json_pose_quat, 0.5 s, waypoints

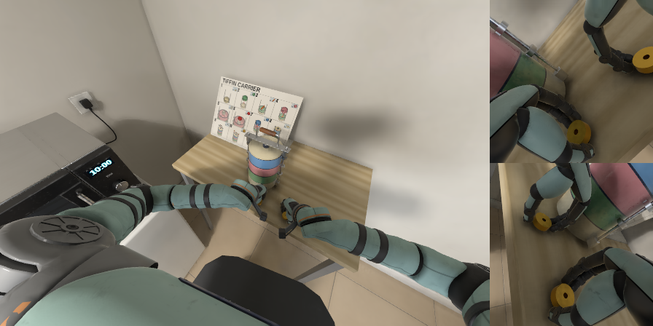R 366 -24 16, 1 0 -100, 89 45 1, 29, tips 13 17 105, 20 59 106, 5 60 105. L 387 87 14, 0 0 -100, -97 23 0, 29, tips 13 -18 105, 20 -59 106, 5 -59 105. Base. Head 20 47. Camera 83 27 592, 61 23 -75, 34 -94 -1
{"right": {"position": [0.366, -0.024, 0.016], "rotation": [0.003, 0.522, 0.853, 0.003], "gripper": 0.029, "thumb": [0.013, 0.017, 0.105], "index": [0.020, 0.059, 0.106], "middle": [0.005, 0.060, 0.105]}, "left": {"position": [0.387, 0.087, 0.014], "rotation": [0.002, -0.622, 0.783, 0.002], "gripper": 0.029, "thumb": [0.013, -0.018, 0.105], "index": [0.020, -0.059, 0.106], "middle": [0.005, -0.059, 0.105]}, "base": [0.000, 0.000, 0.000], "head": [0.349, 0.824]}

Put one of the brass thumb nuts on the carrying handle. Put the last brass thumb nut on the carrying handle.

{"right": {"gripper": 0.008, "thumb": [0.013, 0.022, 0.105], "index": [0.020, 0.052, 0.106], "middle": [0.005, 0.051, 0.105]}, "left": {"gripper": 0.008, "thumb": [0.013, -0.024, 0.103], "index": [0.020, -0.051, 0.105], "middle": [0.005, -0.054, 0.104]}, "head": [0.347, 0.823]}
